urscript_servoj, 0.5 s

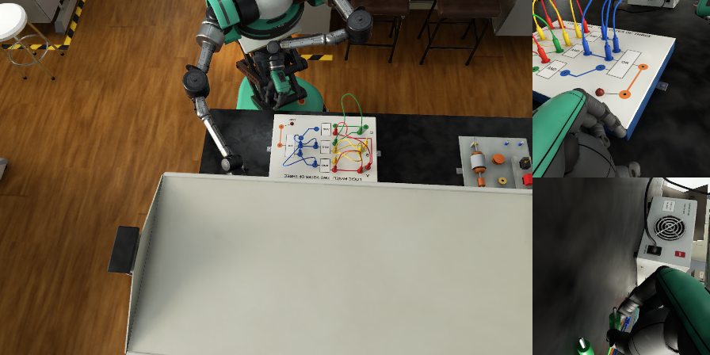R joints 93 47 -94 52 53 -19 -23, 790 -465 31, 51 -63 -59, 78 63 0, 1, tips 15 36 124, 16 59 126, 7 45 64, -10 42 56, -22 41 51. L joints 102 8 -99 122 37 -89 143, 393 -161 62, 14 -51 -85, -97 -25 -1, 19, tips 15 -23 125, 15 -70 125, 6 -44 74, -10 -40 66, -21 -39 59. Torso joints 164. Base. Camera 1245 -459 1396, -39 10 -92, 42 90 -8
servoj([1.6206, 0.8135, -1.6340, 0.9011, 0.9216, -0.3341, -0.4024]) # right
rq_move(253) # right
set_thumb([0.015, 0.036, 0.124]) # right
set_index([0.016, 0.059, 0.126]) # right
set_middle([0.007, 0.045, 0.064]) # right
set_ring([-0.010, 0.042, 0.056]) # right
set_little([-0.022, 0.041, 0.051]) # right
servoj([1.7785, 0.1394, -1.7229, 2.1269, 0.6414, -1.5454, 2.5009]) # left
rq_move(205) # left
set_thumb([0.015, -0.023, 0.125]) # left
set_index([0.015, -0.070, 0.125]) # left
set_middle([0.006, -0.044, 0.074]) # left
set_ring([-0.010, -0.040, 0.066]) # left
set_little([-0.021, -0.039, 0.059]) # left
set_torso([0.164])
set_base([0.000, 0.000, 0.0000])

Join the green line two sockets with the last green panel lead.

servoj([1.7330, 1.0538, -1.5776, 1.3890, 0.7811, -0.6416, -0.2219]) # right
rq_move(255) # right
set_thumb([0.016, 0.049, 0.120]) # right
set_index([0.018, 0.045, 0.121]) # right
set_middle([0.007, 0.045, 0.063]) # right
set_ring([-0.011, 0.042, 0.056]) # right
set_little([-0.021, 0.041, 0.052]) # right
servoj([1.7961, 0.1802, -1.6941, 2.1389, 0.6615, -1.4838, 2.4300]) # left
set_thumb([0.015, -0.023, 0.124]) # left
set_middle([0.007, -0.043, 0.074]) # left
set_base([0.000, 0.000, 0.0002])
